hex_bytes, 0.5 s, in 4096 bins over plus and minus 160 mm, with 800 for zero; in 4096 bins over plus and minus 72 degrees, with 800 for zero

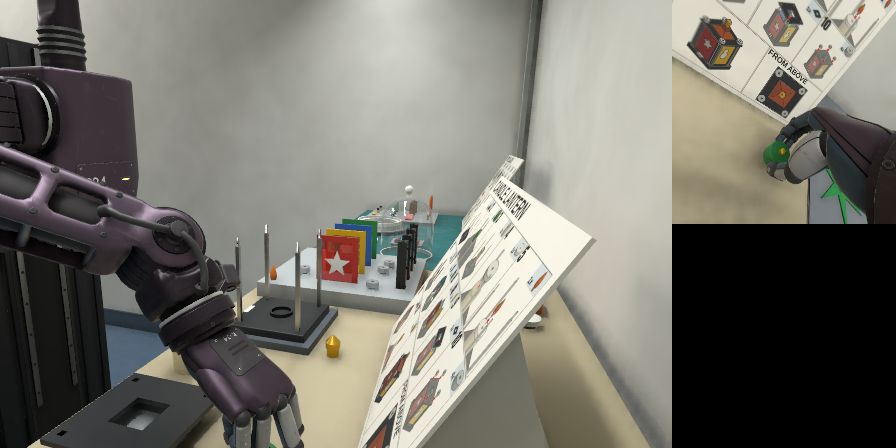R -63 278 332, 0 100 0, 89 0 -46, 26, tips 13 20 105, 20 58 105, 5 59 105, -8 34 54, -18 33 49. Base. Camera 287, 0 20 98, 100 -2 0

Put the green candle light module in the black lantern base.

AC165439F800800800DEC8008207F27FD7C77F88017D07F88018007EF8068007ED800800800
